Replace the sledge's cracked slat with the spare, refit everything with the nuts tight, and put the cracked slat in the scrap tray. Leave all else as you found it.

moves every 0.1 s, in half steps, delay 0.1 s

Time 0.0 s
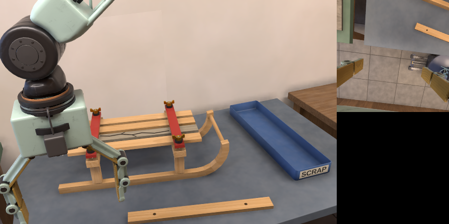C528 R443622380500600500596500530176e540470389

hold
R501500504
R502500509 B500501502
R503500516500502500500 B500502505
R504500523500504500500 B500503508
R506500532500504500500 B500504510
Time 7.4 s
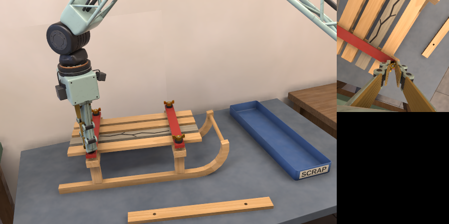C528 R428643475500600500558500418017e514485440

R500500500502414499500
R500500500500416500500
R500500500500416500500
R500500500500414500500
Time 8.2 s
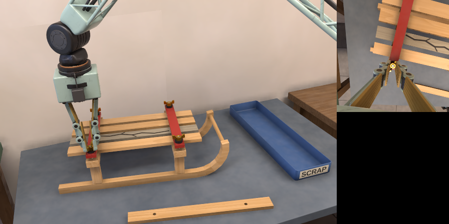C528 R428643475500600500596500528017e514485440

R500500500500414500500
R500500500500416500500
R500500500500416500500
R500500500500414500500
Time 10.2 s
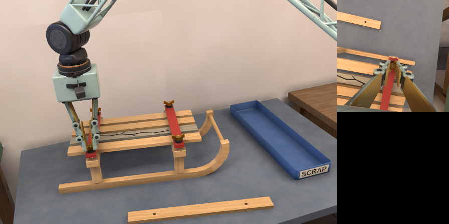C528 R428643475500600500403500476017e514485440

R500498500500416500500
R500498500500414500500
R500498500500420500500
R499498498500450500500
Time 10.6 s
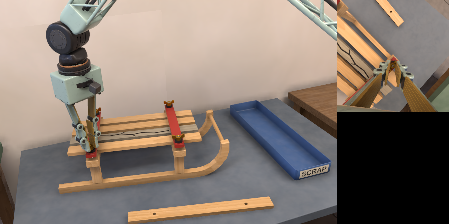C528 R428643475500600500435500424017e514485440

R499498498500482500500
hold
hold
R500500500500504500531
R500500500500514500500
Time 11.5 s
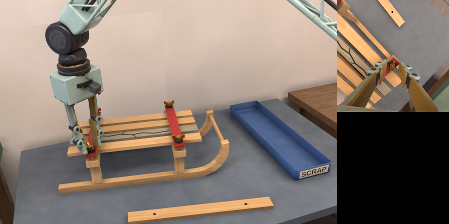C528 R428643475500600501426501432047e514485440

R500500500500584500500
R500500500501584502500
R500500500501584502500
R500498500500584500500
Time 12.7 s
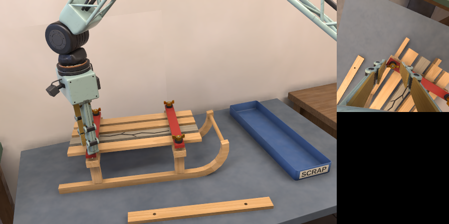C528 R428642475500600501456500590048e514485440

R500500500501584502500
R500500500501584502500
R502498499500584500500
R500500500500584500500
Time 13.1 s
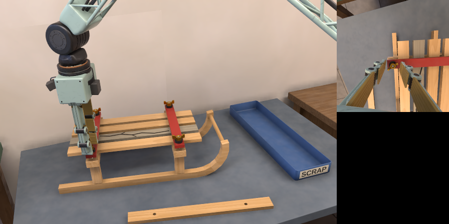C528 R428643475500600501516499599048e514485440

R500500500500584500500
R500500500500584500500
R500500500500584500500
R500500500500584500500
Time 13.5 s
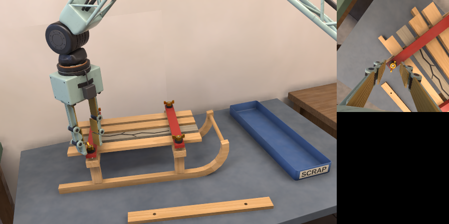C528 R428642475500600501570499572048e514485440

R500500500501584502500
R500500500501584502500
R500500500498584501500
R500500500498584501500
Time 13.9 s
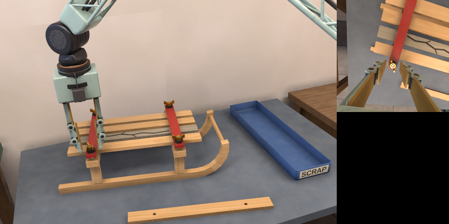C528 R428643474500600501598500518048e514485440

R500500500500584500500
R500500500500584500500
R500500500500584500500
R500500500500586500500
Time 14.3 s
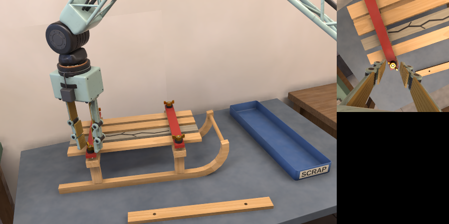C528 R428643474500600500591500458048e514485440

R499500498500584500500
R500500500500584500500
R500500500500584500500
R500500500501584502500
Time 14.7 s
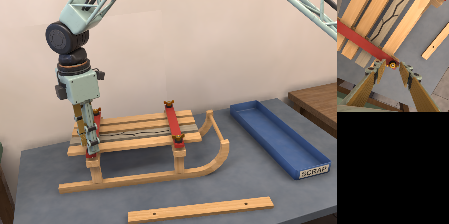C528 R428643475500600500549500413048e514485440

R500500500501584502500
R500500500500580500467
R500500500500554500500
R500500500500520500500
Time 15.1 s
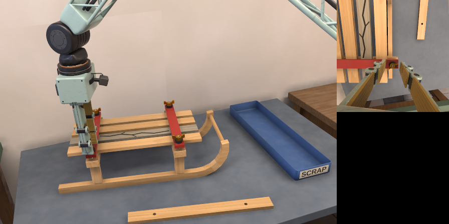C528 R428642474500600500491500400048e514485440

R500498500500472500500
R498500501500434500500
R500500500500416500500
R500500500500414500500
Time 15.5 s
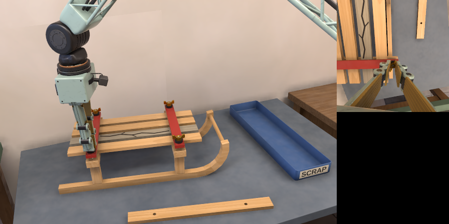C528 R428642474500600500503500400017e514485440

R500500500500414500500
R500500500500414500500
R501500502502414499500
R501500502502414499500
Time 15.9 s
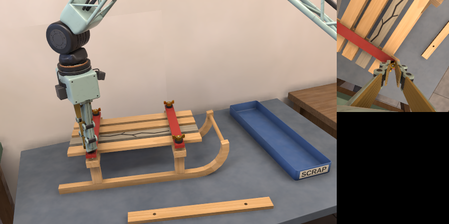C528 R428642474500600500561500421017e514485440

R500500500500414500500
R498500501500414500500
R499500503500414500500
R499500503502414499500
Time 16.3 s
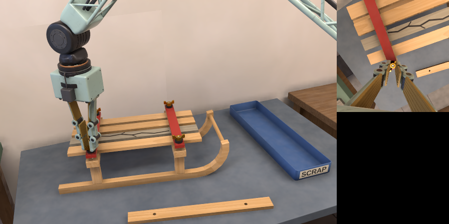C528 R428642474500600500596500472017e514485440

R499500503502416499500
R500500500502416499500
R500500500500414500500
R500500500500414500500
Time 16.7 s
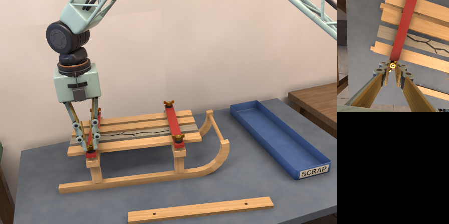C528 R428642475500600500594500533017e514485440

R498500501500414500500
R498500501502414499500
R498500501502416499500
R500500500500416500500
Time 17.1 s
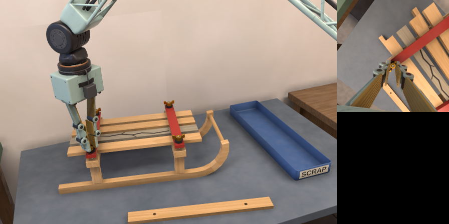C528 R428642475500600500557500582017e514485440

R500500500500414500500
R500500500500414500500
R500500500500414500500
R500500500500414500500
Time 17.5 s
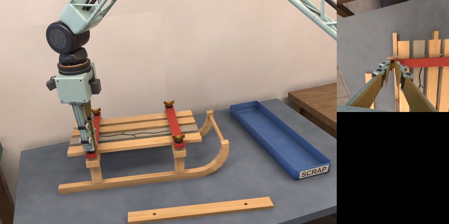C528 R428642475500600500498500600017e514485440

R500500500502414499500
R500500500502416499500
R500500500500416500500
R500500500500414500500
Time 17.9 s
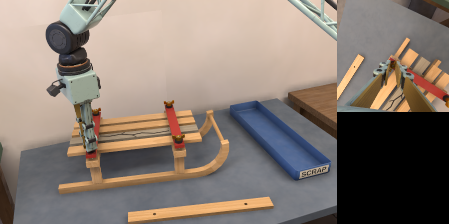C528 R428642475500600501440500580017e514485440

R500500500500414500500
R500498500500414500500
R500498500500414500500
R500498500500416500500
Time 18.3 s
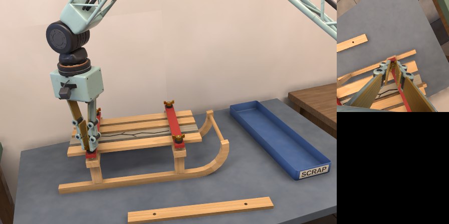C528 R428642475500600500405500530017e514485440

R500498500500416500500
R500498500500414500500
R500498500502414499500
R500498500502414499500
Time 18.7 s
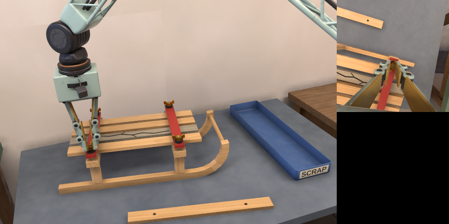C528 R428642475500600500405500469017e514485440

R500498500500414500500
R500498500500420500500
R500498500500450500500
R500498500500482500500
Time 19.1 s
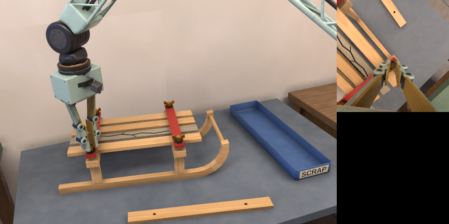C528 R428642475500600500440500420017e514485440

hold
hold
R500500500500504500531
R500500500500512500500
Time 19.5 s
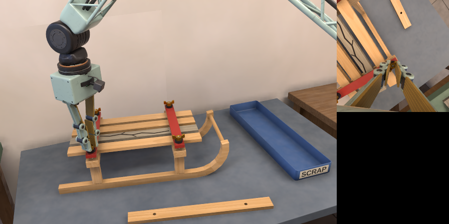C528 R428642475500600500447500415017e514485440

R500500500500540500500
R500500500500568500500
R500500500500584500500
R500500500500586500500
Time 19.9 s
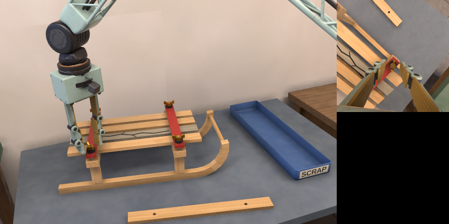C528 R428642475500600500422500438048e514485440

R500500500500584500500
R500500500500584500500
R500500500500584500500
R500500500500584500500
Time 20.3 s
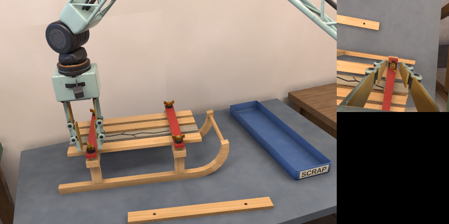C528 R428642475500600500400500496048e514485440

R500500500500584500500
R500500500500584500500
R500500500500584500500
R500500500500584500500
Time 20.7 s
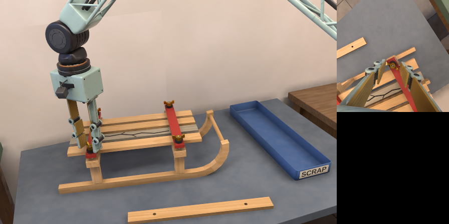C528 R428642475500600500416500554048e514485440

R500502500500584500500
R500502500500584500500
R500500500501584502500
R500500500501584502500
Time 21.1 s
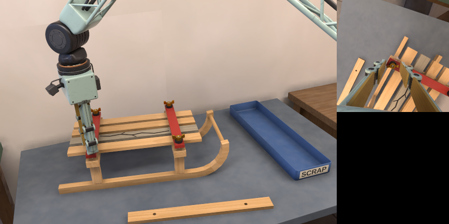C528 R428642475500600500463500593048e514485440

R500500500500584500500
R500500500500584500500
R500500500500584500500
R500498500500584500500
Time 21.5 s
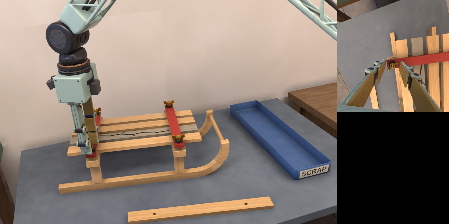C528 R428642475500600501523499597048e514485440

R500502500500584500500
R500502500500584500500
R500500500500584500500
R500500500500584500500
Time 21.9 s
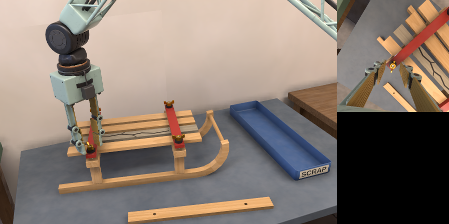C528 R428642475500600501575499566048e514485440

R500500500500584500500
R500500500501584502500
R500500500501584502500
R502500499498584501500
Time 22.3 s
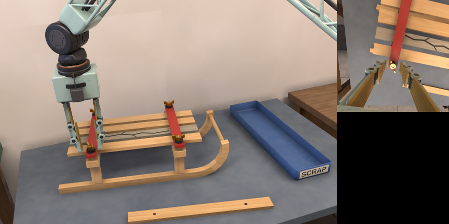C528 R428643475500600501599500510048e514485440

R500500500498584501500
R500500500500584500500
R499500498500584500500
R500500500500584500500
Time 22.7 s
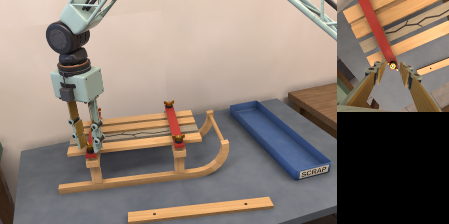C528 R428642474500600500587500451048e514485440

R501502502500584500500
R500500500500584500500
R500500500500584500500
R500500500500584500500
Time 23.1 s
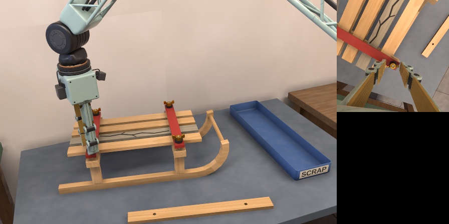C528 R428643475500600500543500410048e514485440

R500500500500586500500
R500500500500580500467
R500500500500554500500
R500500500501520502500
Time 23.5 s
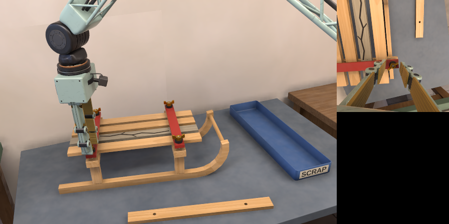C528 R428643475500600500485500401043e514485440

R500500500500472500500
R500500500500434500500
R500498500500416500500
R500498500500414500500
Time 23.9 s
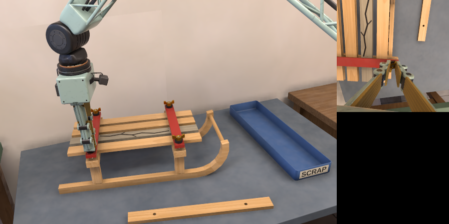C528 R428643475500600500511500401017e514485440

R500498500500414500500
R500498500500414500500
R500498500500414500500
R500498500502414499500
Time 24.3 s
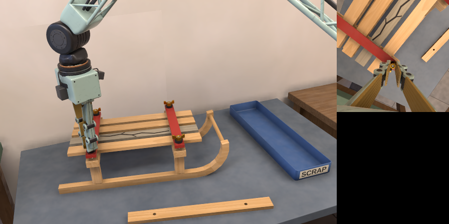C528 R428643475500600500567500426017e514485440

R500498500500414500500
R500498500500414500500
R500498500500414500500
R500498500502416499500
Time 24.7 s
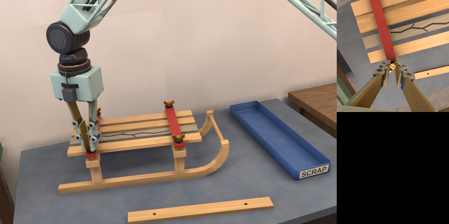C528 R428643475500600500598500479017e514485440

R500498500500416500500
R500498500500414500500
R500498500500414500500
R500498500502414499500
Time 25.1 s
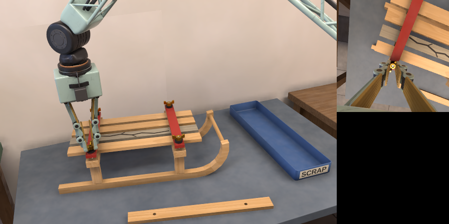C528 R428643475500600500591500541017e514485440

R500498500500414500500
R500498500500414500500
R500498500500416500500
R500498500502414499500
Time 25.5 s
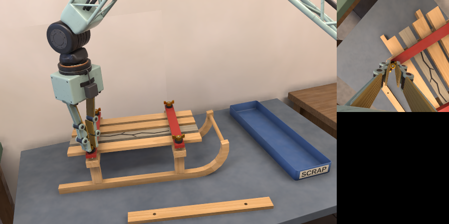C528 R428642475499600500550500586017e514485440

R500498500502414499500
R500498500500414500500
R500498500500416500500
R500498500500414500500
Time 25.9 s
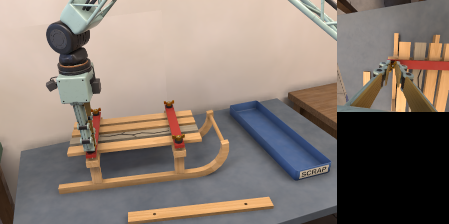C528 R428642475500600500491500600017e514485440

R500498500502414499500
R500498500502414499500
R500498500500414500500
R500498500500414500500
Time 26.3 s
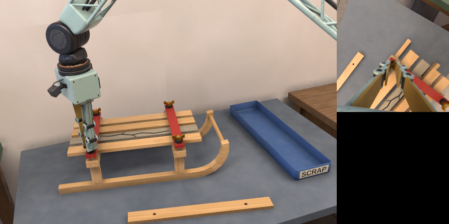C528 R428642475500600501434499575017e514485440

R500498500500416500500
R500498500502416499500
R500498500500414500500
R500498500500414500500
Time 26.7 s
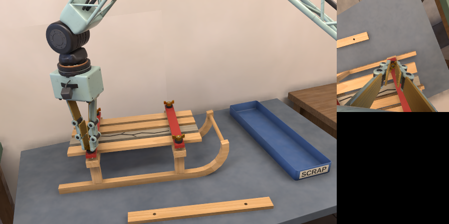C528 R428642475500600501403500523017e514485440

R500498500500414500500
R500498500502414499500
R500498500500414500500
R500498500500414500500
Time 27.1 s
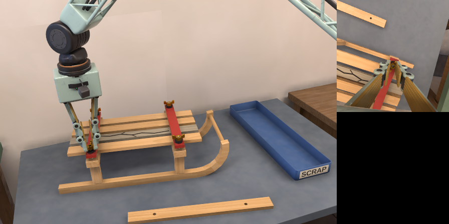C528 R428642475500600501408500461017e514485440

R500498500500414500500
R500498500500420500500
R500498500500450500500
R500498500500482500500
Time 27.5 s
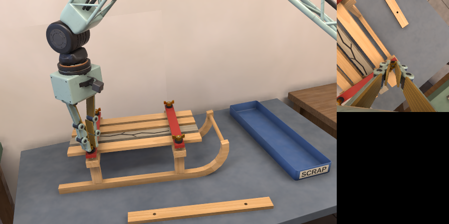C528 R428642475500600500445500417017e514485440

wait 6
R500496500
hold
hold
R500496500500504500531
R500496500500512500500
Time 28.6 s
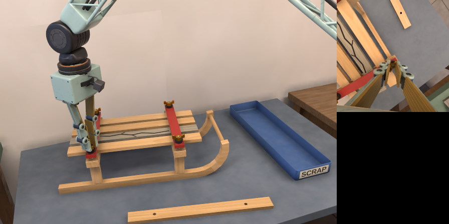C528 R428642475500600500447500415017e514485440

R500498500500540500500
R500498500500568500500
R500502500500582500500
R500500500500584500500
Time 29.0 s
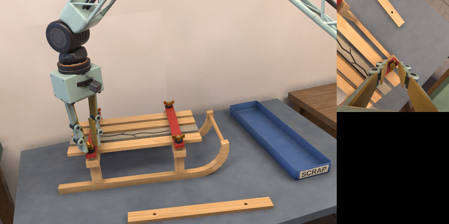C528 R428642475500600500426500433043e514485440

R500500500500584500500
R500500500500584500500
R500500500500584500500
R500500500500584500500
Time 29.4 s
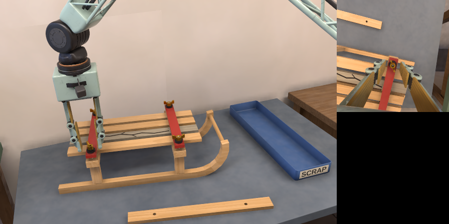C528 R428642475500600500401500488048e514485440

R500500500500584500500
R500500500500584500500
R500500500500584500500
R500500500500584500500
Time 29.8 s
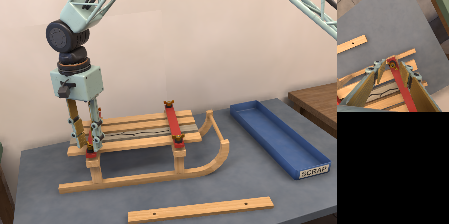C528 R428642475500600500412500547048e514485440

R500500500500584500500
R500500500500584500500
R500500500500584500500
R500500500500586500500
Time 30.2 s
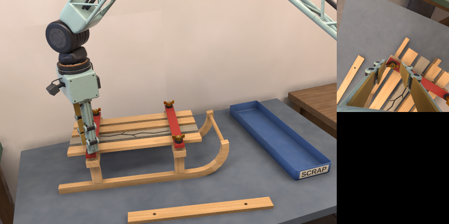C528 R428642475500600500455500589048e514485440

R500500500500584500500
R500500500500584500500
R500500500500584500500
R500500500500584500500
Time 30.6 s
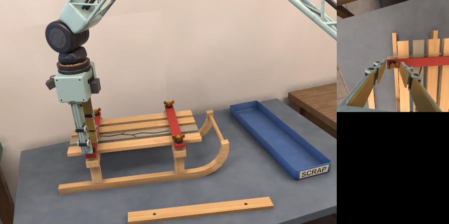C528 R428642475500600500516500599048e514485440

R500500500500584500500
R500500500500584500500
R500500500500584500500
R500500500501584502500
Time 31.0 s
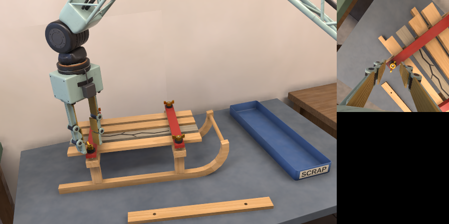C528 R428642475500600500570500571048e514485440

R500500500501584502500
R500500500500584500500
R500500500500584500500
R500500500500584500500
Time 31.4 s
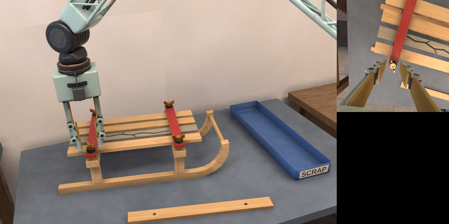C528 R428642475500600501598500518048e514485440

R502500499500584500500
R500500500500584500500
R500500500500584500500
R500500500501584502500
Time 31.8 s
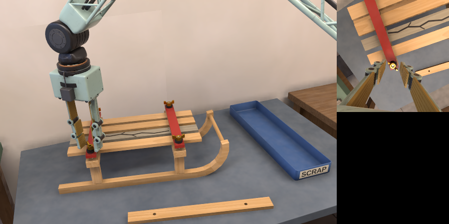C528 R428642475500600501591500458048e514485440

R500500500501584502500
R500500500500584500500
R500500500498584501500
R500502500498584501500
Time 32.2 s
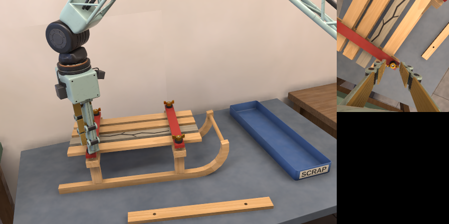C528 R428642475500600501549501413048e514485440

R500500500500584500500
R500498500500580500467
R500500500500554500500
R500500500500520500500
